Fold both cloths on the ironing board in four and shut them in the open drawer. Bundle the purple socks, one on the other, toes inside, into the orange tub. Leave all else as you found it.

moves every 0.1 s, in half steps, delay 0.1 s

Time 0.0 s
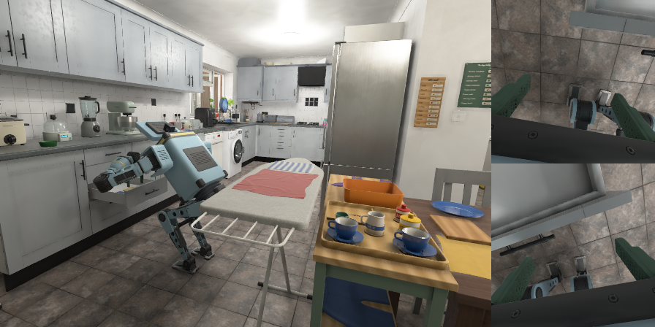C511 R316639810500600500546500589110e367594866 L296643719501600499546500589110e274619653

hold
R502484508501500504500 L488480502503500504500e491476498
R504456522504500507500 L469450506504500507500e480442494
R509430533506500511500 L453424510507500513500e476408491
R510416541507500515500 L441408512507500515500e479388486
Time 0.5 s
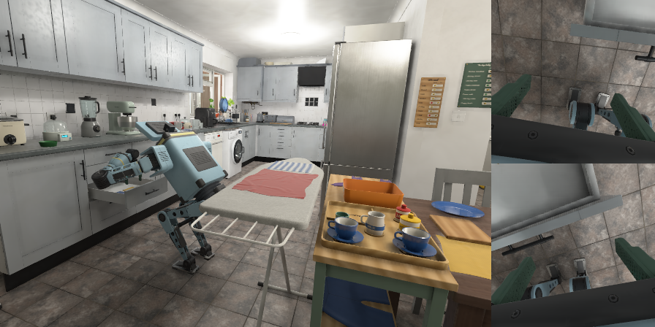C511 R317632813496600502546500589110e369591867 L292635720497600501546500589110e272613652

R511410543508500517500 L437402513508500517500e489380478
R511406545509500516500 L435398513509500516500e501386475
R511406545509500516500e545446509 L435398511509500516500e509398482
R509406545509500514500e548444506 L437398513509500516500e510412488
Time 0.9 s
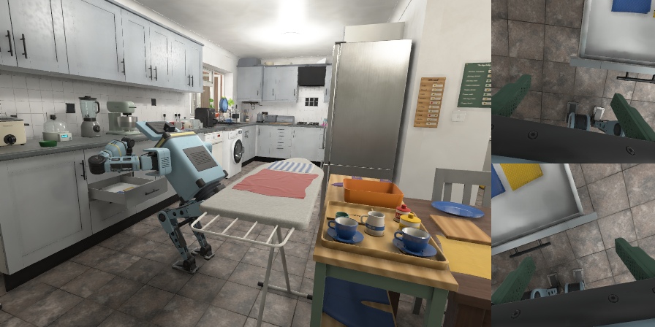C511 R319612823484598508546500589110e378582871 L278614722485599508546500589110e269588648

R508416541507500513500e540456504 L443408512509500514500e508440500
R508432531506500511500 L453424510507500513500
R504458520506500507500 L469452506504500509500
R502484508 L486480503
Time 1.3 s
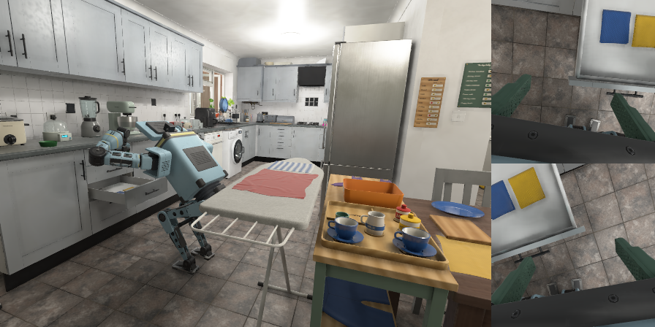C511 R321595831474596513546500589110e387572872 L266596725475596513546500589110e271575648

R500498502
L500500500
hold
R500498500 L500498500
R500492500 L502492500
R500484500500500502500e496496499 L502484500e501494504
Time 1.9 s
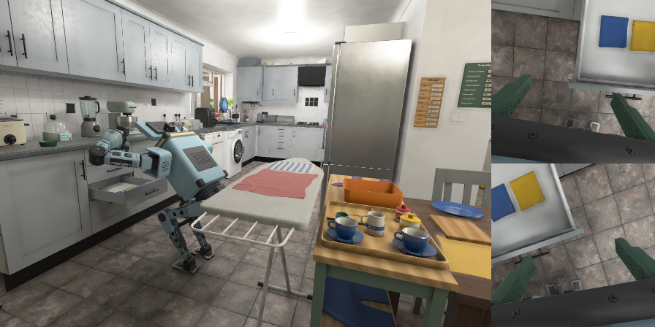C511 R321594831474596514546500589110e387572872 L265594725474596514546500589110e271574648

R500476498e495492497 L502476500e501488504
R502470498e499482496 L500470500e503480504
R502466500e499476494 L500466500500500502500e505476503
R500458500e501468494 L500458500e505470505
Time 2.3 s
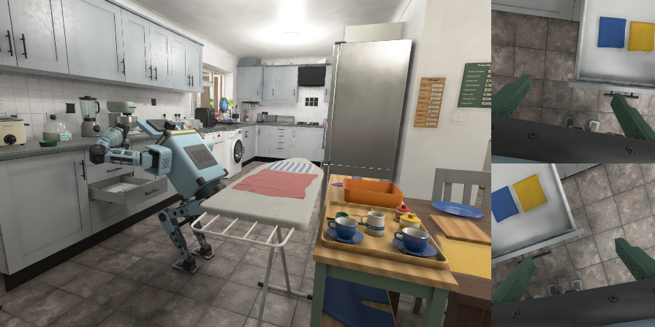C511 R322589831473595514546500589110e387569871 L266589725474596514546500589110e271571649

R500450500e500462492 L502450500e507462505
R500446500e498462492 L500446500e507458505
R500452500e500460492 L500450500e507458505
R500460500e505464493 L500460500e506464501
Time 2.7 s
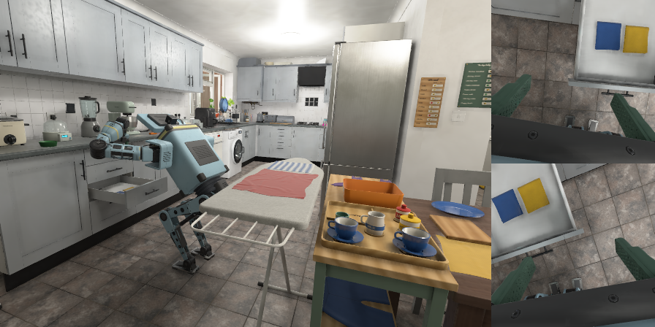C511 R322578831473595514546500589110e386561869 L266578725473595514547500589110e272563650

R500458500e505462493 L500460500e508462500
R500454500e503460493 L500454500e509458502
R500456500e503460493 L500454500e507460503
R498462500e503464495 L500462500e506464501
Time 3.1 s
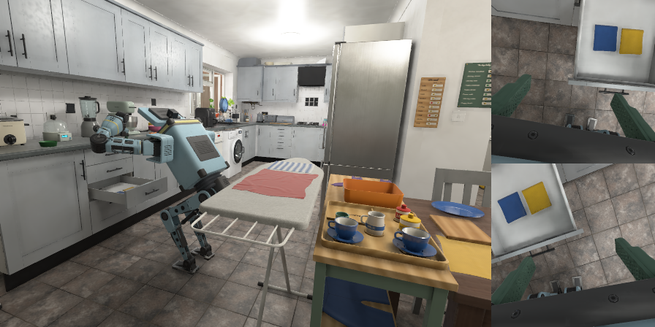C511 R322568831473595514546500589110e387553868 L266568725473595514547500588110e274554651

R498466500e503470495 L498468500e506468499
R500464500e503468495 L498464500e506466501
R500458500e503462495 L500456500e506462501
R500454500e503460495 L502456500e507460503
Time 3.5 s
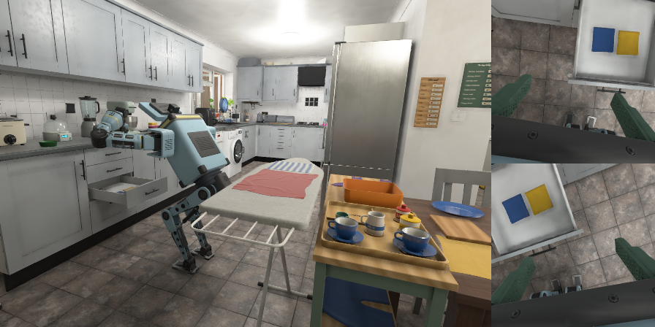C511 R321560831473595514546500589110e388545867 L266560725473595514546500589110e275546651

R500454500e501460496 L500456500e506458501
R500458500e501464496 L498458500e505462503
R498458500e501464496 L500458500e505462505
R498456500e501460496 L500456500e505460503
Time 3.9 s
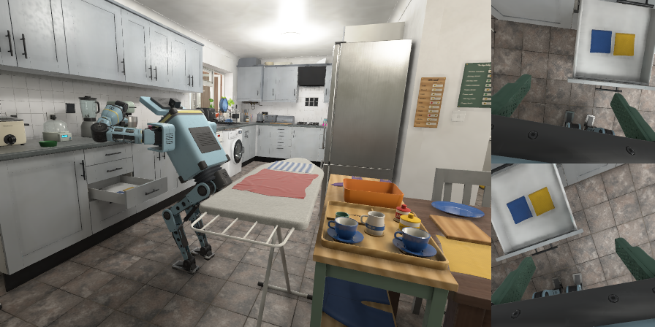C511 R322550831473595514546500589110e388536865 L266550725473595514547500589110e276537652

R500454500e501460496 L500454500e505460503
R500454500e501460496 L500454500e505458505
R500454500e501460496 L500454500e505460503
R500456500e501460496 L500454500e505460503
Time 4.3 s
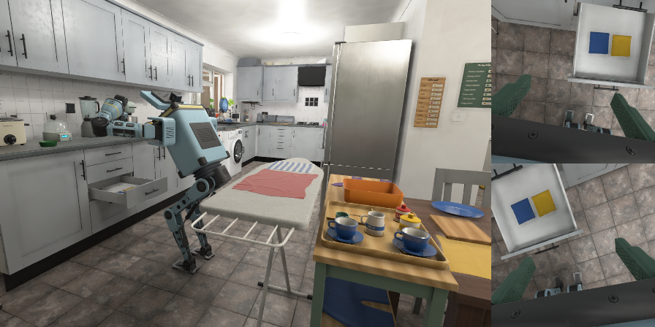C511 R321540831473595514546500589110e388527864 L266540725473595514546500589110e277529652

R500456500e501460496 L500456500e505458503
R500456500e501462496 L500456500e504460501
R500460500500500502500e501464496 L500460500e504464501
R500464500e503468495 L500464500e504466501
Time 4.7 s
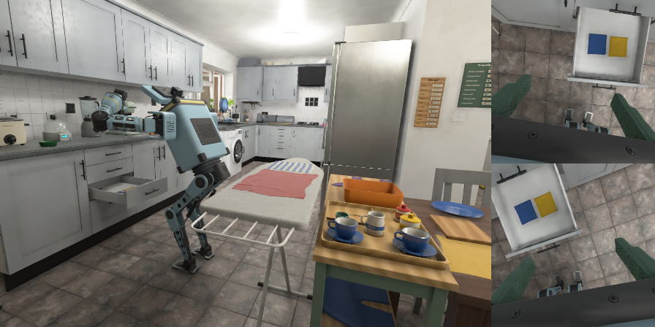C511 R321530831473595514546500589110e388518863 L266530725473595514547500589110e278520653

R500460500e503464495 L500460500e506462501
R500454500e503456493 L500454500e506456501
R500458500e503460493 L500458500e506462501
R500460500e503462493 L500460500e508462500
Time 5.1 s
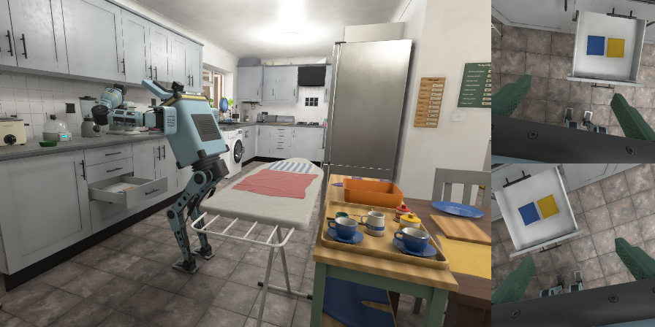C511 R321521831473595514546500589110e388510862 L266521725473595514547500589110e280511653

R500456500e505458493 L500456500e510456500
R502458500e507458493 L500458500e510458498
R500464500e506464491 L500464500e510464500
R500468500e508464490 L500468500e514464497
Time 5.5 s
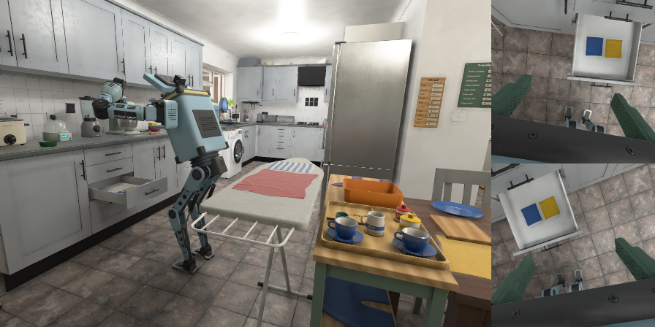C511 R322512831472595514546500589110e390501861 L266512725473595514547500588110e281502653

R498472500e512462489 L500472500e515462495
R500482500500500498500e508474490 L500482500e514474497
R500490500e502488491 L498490502e507488503
R498496500e497500495 L498496502500500498500e503500505
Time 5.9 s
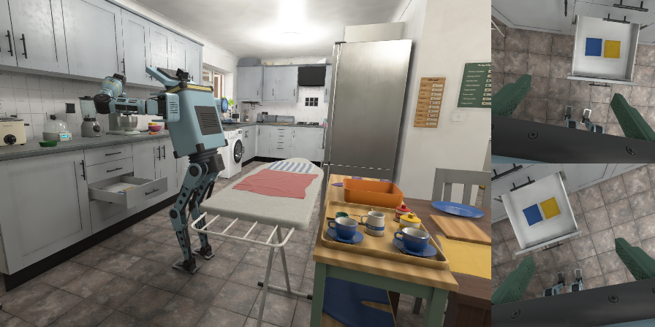C511 R321506831473595514546500589110e391494858 L266506725473595514547500588110e284495652

R498500500 L498500500e499504506
R500498500500500500500
R502498500
L502494500
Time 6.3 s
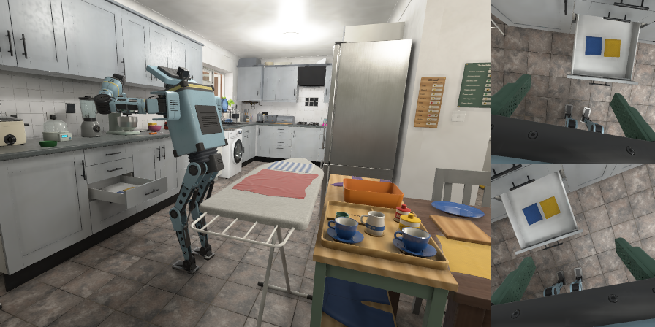C511 R321507831474596514546500589110e391495858 L265507725474596514547500588110e285496653

hold
B500500501
B500500504
B500500508
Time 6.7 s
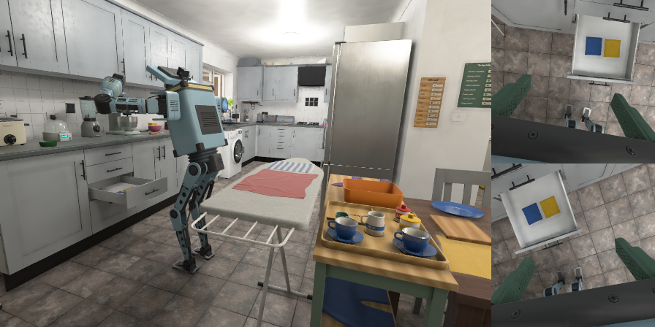C511 R321506831474596514546500589110e391495858 L265506725474596514546500589110e285495653

B500501512
B500501517
B500501522
B500501527
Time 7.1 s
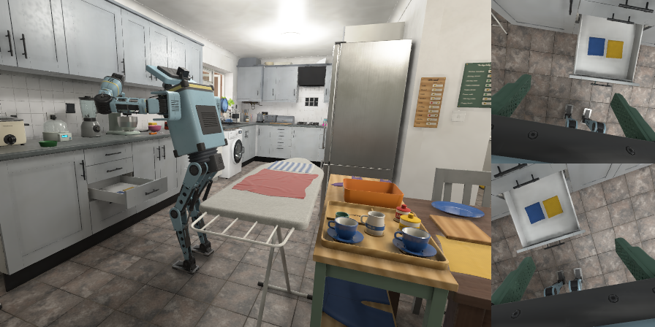C511 R317506828473596513543500590110e386495857 L265506720473596513543500590110e287495649

B500501531
B500501535
B501502538
B501502542
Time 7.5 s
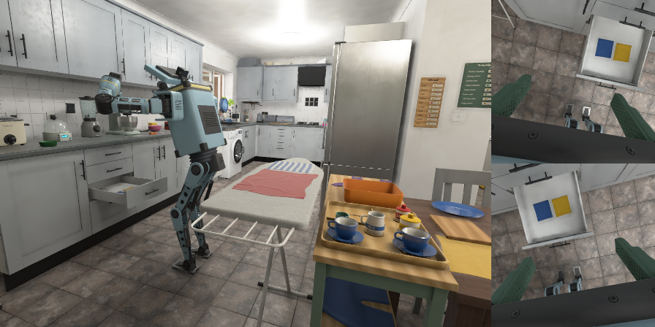C511 R306506818472596510533500594110e369495853 L266506704472596510533500594110e297495634

B500502547
B500502551
B500502554
B500502557
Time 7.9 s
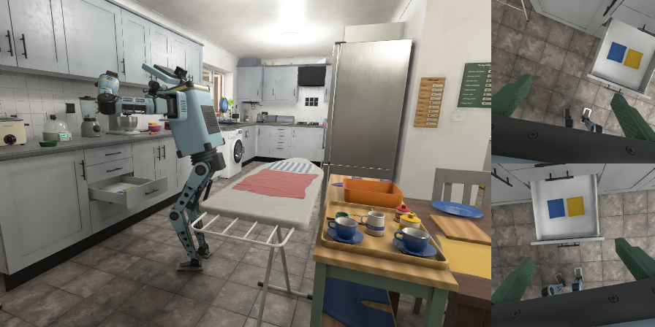C511 R294506804471596506521500598110e354495848 L269506686471596506521500598110e306495622

B500503561
B500503564
B500503567
B501503570
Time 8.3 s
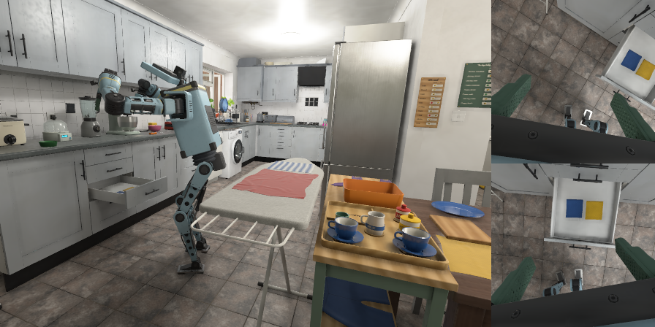C511 R280506781471596501503500600110e331495836 L277506661470596501503500600110e326495605

B501503573
B500503575
B500503577
B500503579
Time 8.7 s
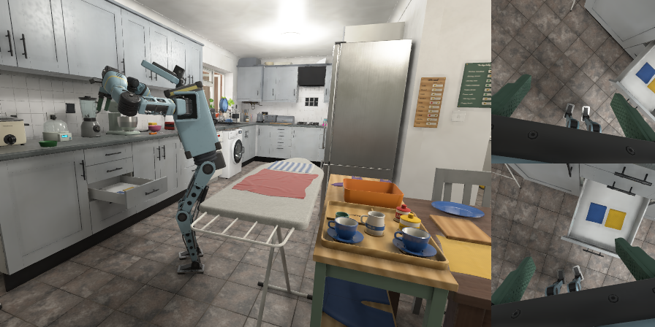C511 R269506751471596494481500598110e307495816 L292506634471596494481500598110e352495590

B500503581
B500503582
B500503583
B501504584
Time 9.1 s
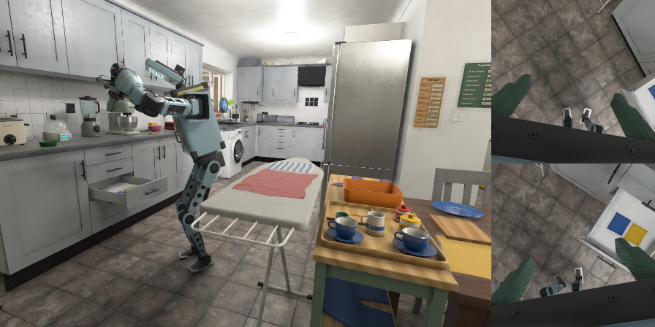C511 R265506716473596487457500590110e286495788 L317506608473595488457500590110e386495580

B501504586
B500504586
B500503586
B500503586
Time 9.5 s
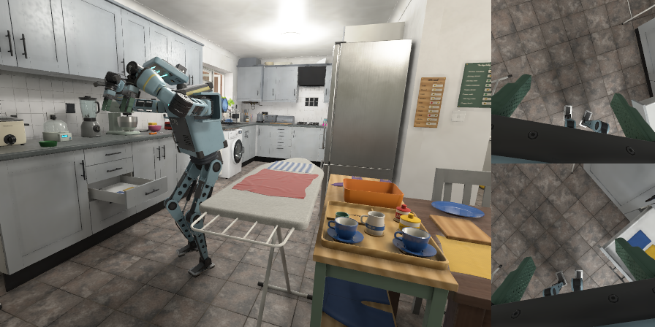C511 R271506679478596481435500576110e272495754 L348506587477596481435500576110e422495579

B500503586
B500504586
B501504585
B501504584
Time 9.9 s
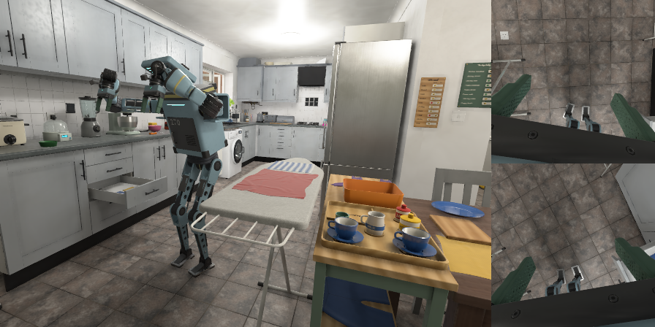C511 R285506645483596476417500557110e268495717 L384506577483595476418500557110e458495587

B500503584
B500503582
B500503580
B500503578
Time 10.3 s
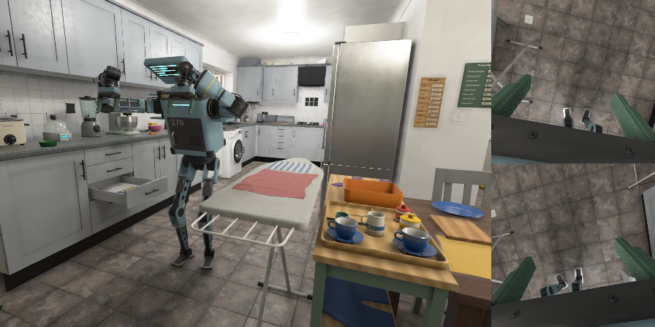C511 R308506616490596472406500534110e272495681 L421506575490595472406500534110e490495604

B500503577
B501503575
B501503572
B500503569
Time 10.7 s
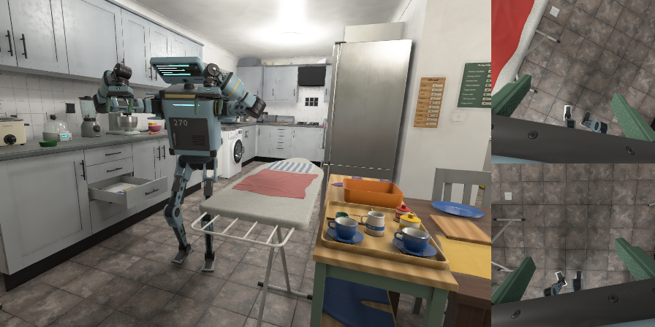C511 R335506595497596471401500511110e285495650 L454506582497595471401500511110e514495626

B500503566
B500503563
B500503560
B500502557
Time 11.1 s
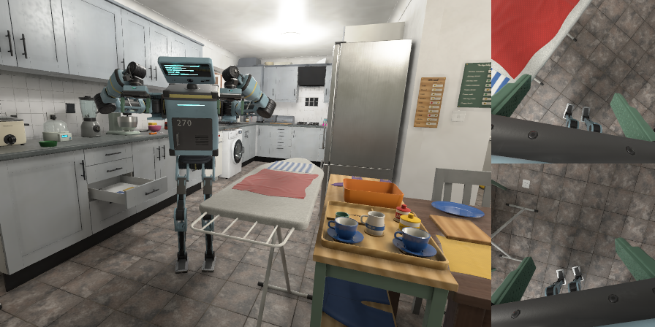C511 R362506583503596471400500490110e301495626 L481506594503595470400500491110e531495649

B500502554
B500502550
B501502546
B501502542
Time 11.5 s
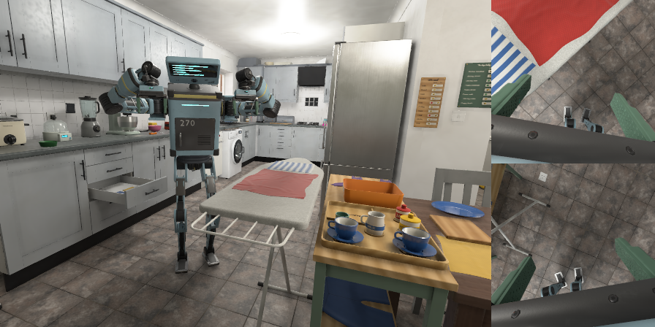C511 R385506577508596471403500474110e318495610 L501506608508595471403500474110e540495671

B500501538
B500501533
B500501529
B500501525
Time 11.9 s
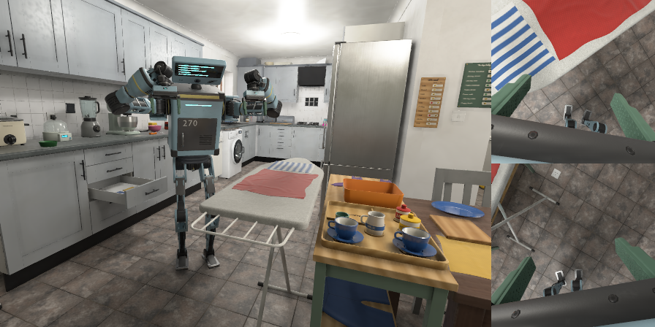C511 R402506575511596473407500463110e331495600 L513506619511596472407500463110e545495686

B500501521
B500501517
B500501512
B500500507
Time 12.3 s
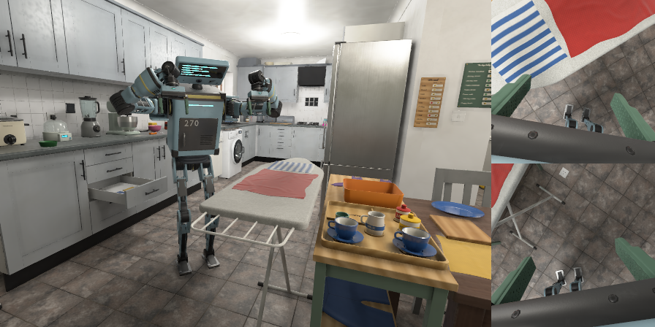C511 R411506575513596473410500456110e339495595 L519506627513596473410500457110e547495696

hold
hold
hold
hold
